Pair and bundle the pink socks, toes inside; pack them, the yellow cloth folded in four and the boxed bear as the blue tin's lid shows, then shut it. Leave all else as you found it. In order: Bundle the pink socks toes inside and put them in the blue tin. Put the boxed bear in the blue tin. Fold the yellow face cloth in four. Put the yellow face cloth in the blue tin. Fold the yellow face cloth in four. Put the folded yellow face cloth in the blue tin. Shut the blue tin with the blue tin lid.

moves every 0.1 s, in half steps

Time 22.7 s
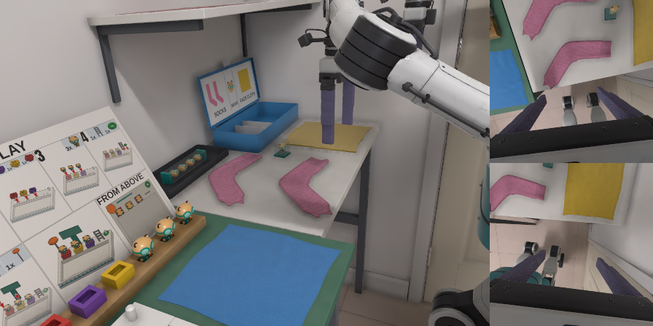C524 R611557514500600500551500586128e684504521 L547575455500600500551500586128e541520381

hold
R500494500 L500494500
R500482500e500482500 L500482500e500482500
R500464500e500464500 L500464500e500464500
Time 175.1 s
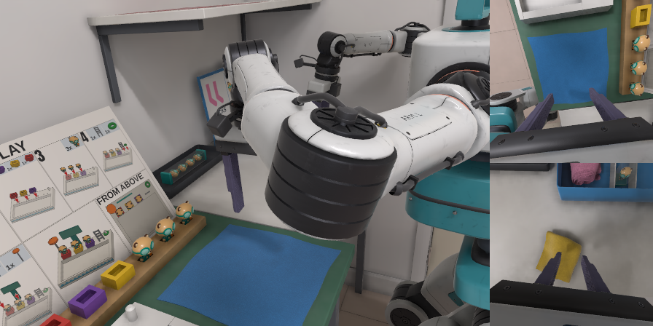C524 R545599519484599505557505582051e624538546 L501588395504600508411500545090e512532317

R520530487474520496500
R518530488474518496500
R516530490478516495500
R512532491483512496500
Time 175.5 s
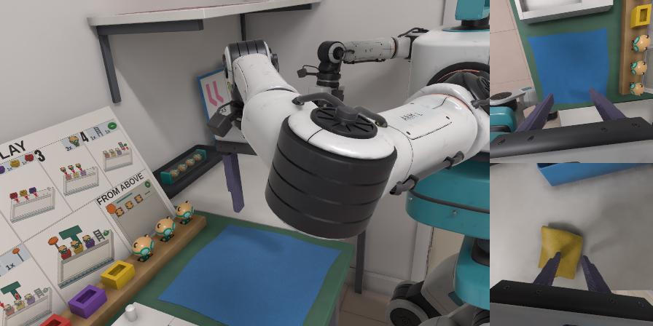C524 R549606517488599490568516572054e628543547 L501588395504600508411500545090e512532317

R507532494491508498500
R502530500
R500524500
R500520500
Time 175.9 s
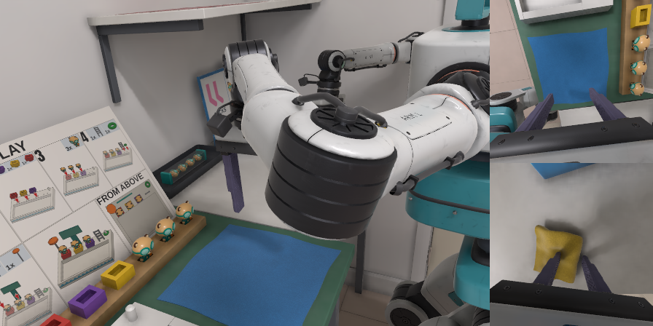C524 R549612516488598488570518569054e629546547 L501588395504600508411500545090e512532317

hold
R498508499500500500482
R495508495
R494508491501498498465
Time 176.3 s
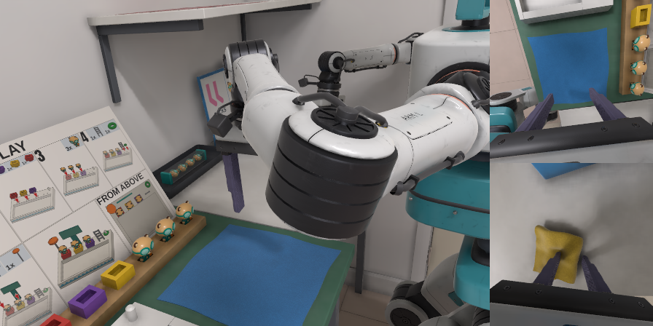C524 R549612516487598487570519569054e630546547 L501588395504600508411500545090e512532317

R491508490
R491508490501500498460
R497510495501502498490
R497512495501500498492
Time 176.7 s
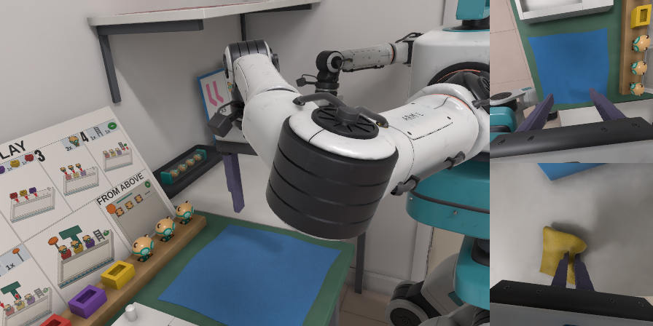C524 R547611514486598488570518569017e627546546 L501588395504600508411500545090e512532317

R497514495499498496493
R499512496500500498490
R501512498500500498490
R504512499501500498493e496498499
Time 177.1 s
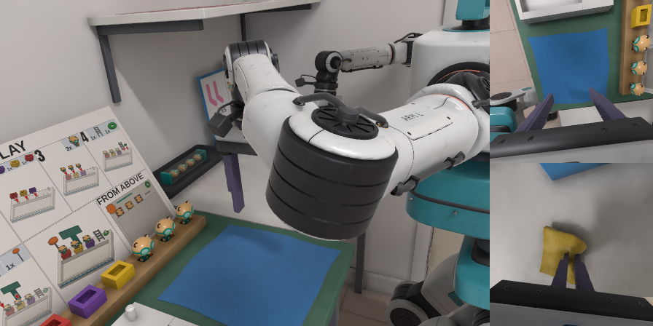C524 R546611513487598487569518570014e626546546 L501588395504600508411500545090e512532317

R504514499501500498493e496498499
R504514499500500498493e496500499
R504514499499500496494
R504514501499500496494
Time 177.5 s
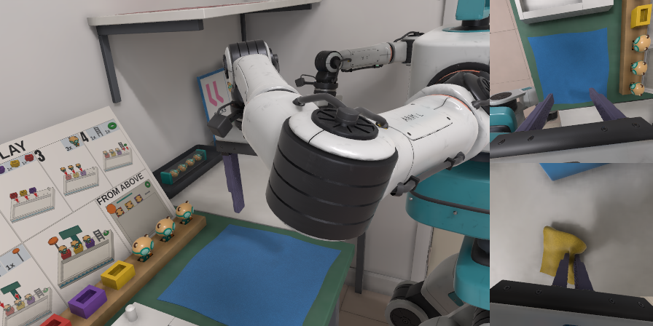C524 R546611513487598488570518569013e626545546 L501588395504600508411500545090e512532317

R504514501500498498494
hold
R504514499501500498500
hold
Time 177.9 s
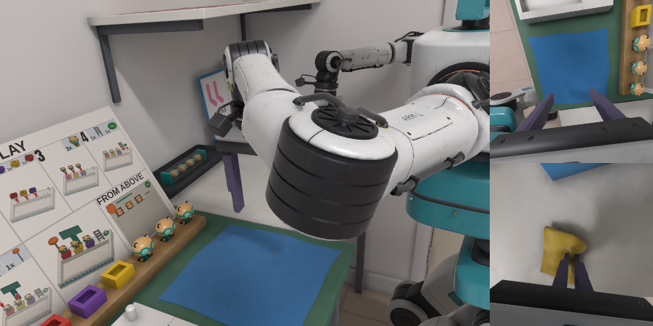C524 R546611513486598488569518570012e626545546 L501588395504600508411500545090e512532317

hold
R501478498504498493500
R498442492508496490500
R491420490510496490500
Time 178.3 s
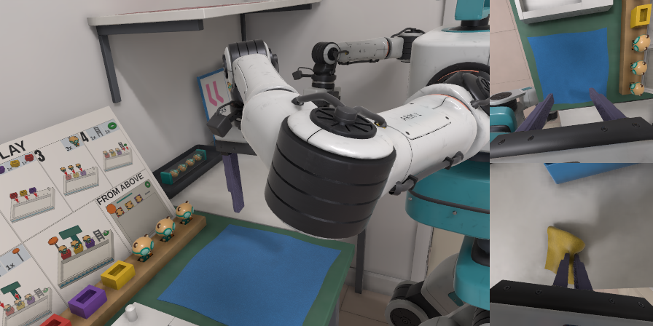C524 R546603512491599491569512571011e622542546 L501589395504600507411500545090e512532317

R489414488508496490500
R487416487508494492500
R489424486509494494500
R491436486507496494500
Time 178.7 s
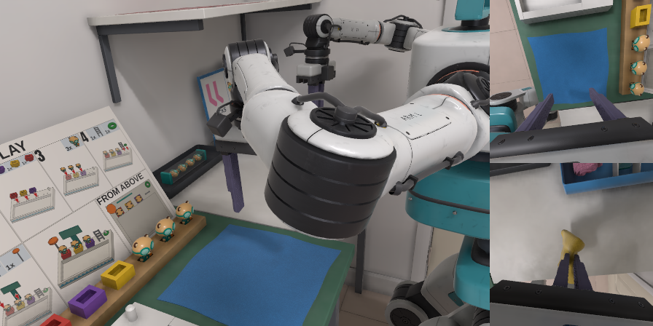C524 R543585509497600497567504574011e613533543 L501588395504600507411500545090e512532317

R491448490505496495500
R492458492503496495500
R494468493503498497500e485472489
R497482497e492482494
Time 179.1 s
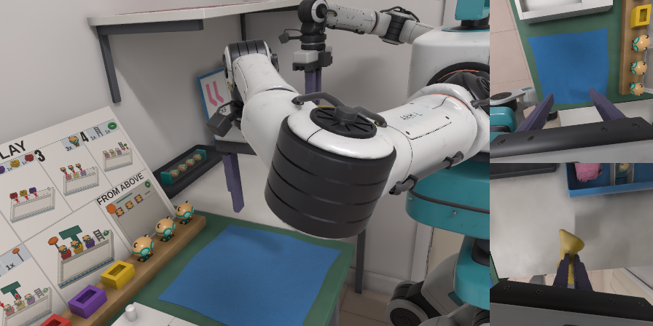C524 R542577508500600500566500575011e608527540 L501588395504600507411500545090e512532317

hold
hold
hold
hold
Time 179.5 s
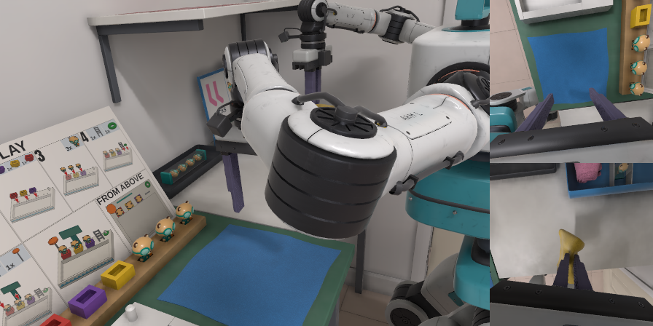C524 R542577508500600500566500575011e607526540 L501588395504600508411500545090e512532317

hold
R500500500
hold
hold
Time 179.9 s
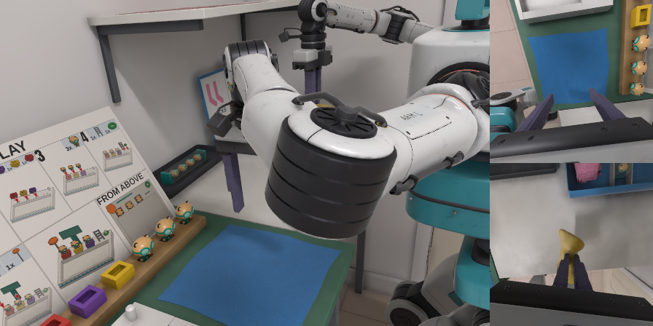C524 R542577508500600500566500575011e607526540 L501588395504600508411500545090e512532317

hold
hold
hold
hold
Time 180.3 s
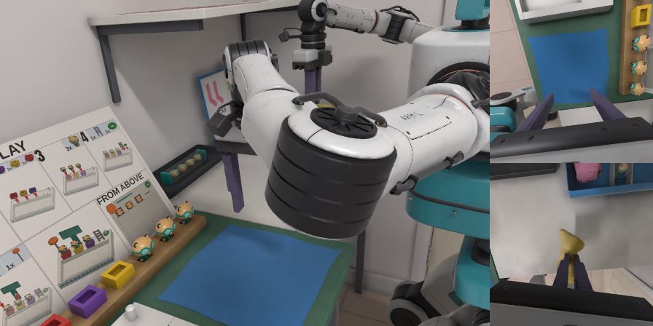C524 R541577508500600500566500575011e607526540 L501588395504600508411500545090e512532317

hold
hold
hold
hold
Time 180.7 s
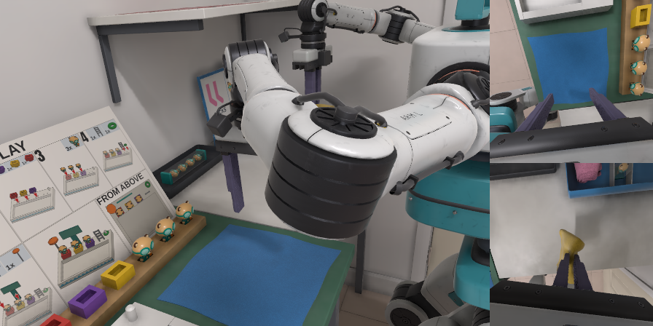C524 R541577508500600500566500575011e607526540 L501588395504600508411500545090e512532317

hold
hold
hold
hold
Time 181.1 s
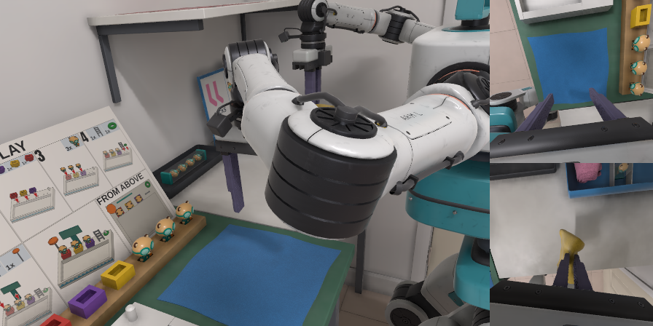C524 R541577508500600500566500575011e607526540 L501588395504600508411500545090e512532317

R520510526501494498500
R535522545501492498500
R517536521
R488548482500498500500
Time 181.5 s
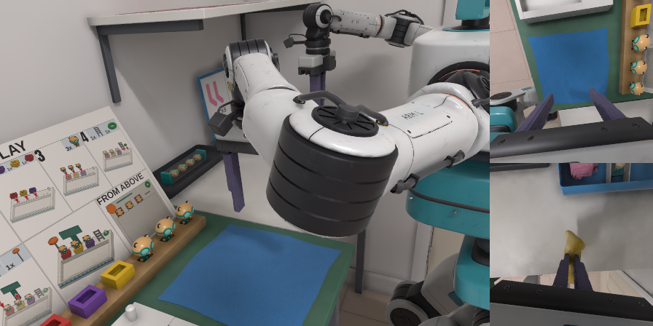C524 R545583512500600500563500577011e613529543 L501588395504600507411500545090e512532317

R468550460
R465546457
R463542455
R463540453
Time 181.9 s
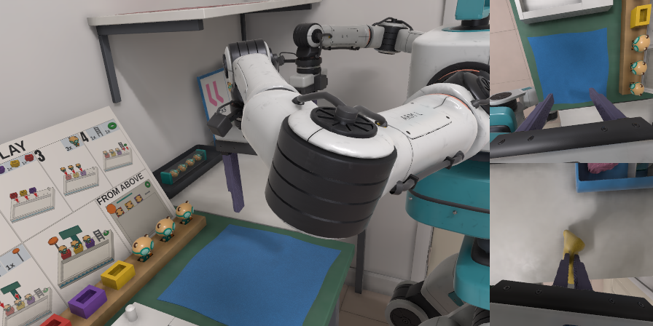C524 R537593503501600500563499578011e603534539 L501588395504600507411500545090e512532317

R459532448
R456524444
R454522443
R454522443
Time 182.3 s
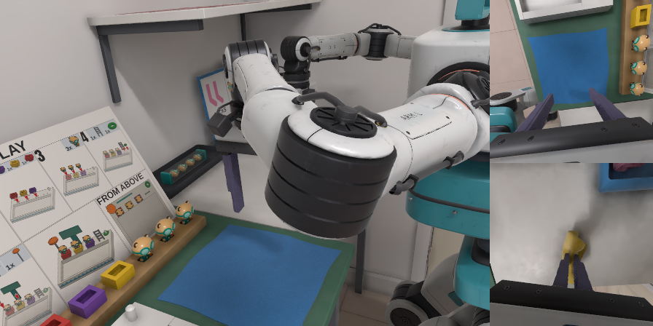C524 R528599490501600500563499578011e591536532 L501588395504600507411500545090e512532317

R454524445e452504462
R454524445
R457526446
R459528448
